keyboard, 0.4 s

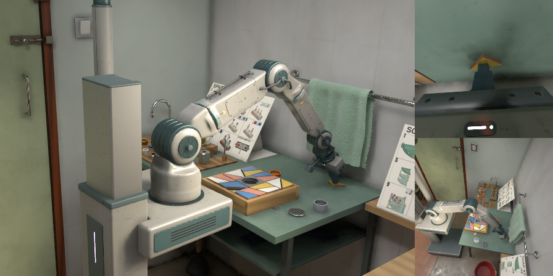R 510 691 1753, 43 84 33, -62 1 79, 0. Base. Camera 717, 1 29 96, 100 -3 0

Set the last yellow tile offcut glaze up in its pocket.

> a36 r4 s28
